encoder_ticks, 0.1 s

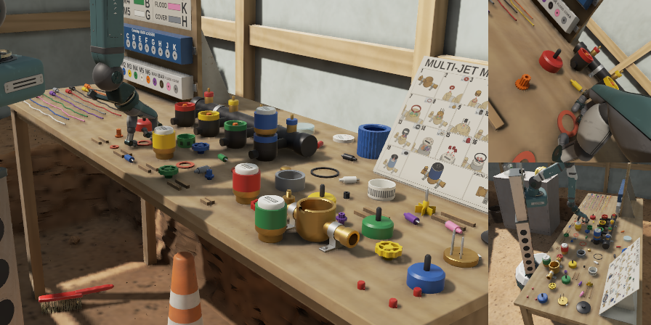R joints 19 53 130 -40 0, 468 -125 -3, 0 0 -100, 95 -32 0, 30, tips 16 16 107, 16 78 107, 6 44 74. Torso joints 724. Base. Camera -943 -1023 504, 87 37 -32, 39 -92 1
2264,2654,3524,1592,2045,30,16,16,107,16,78,107,6,44,74,724,0,0,2048

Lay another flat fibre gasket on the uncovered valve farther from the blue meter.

2264,2656,3523,1591,2045,28,16,19,107,16,75,107,6,44,74,724,0,0,2048
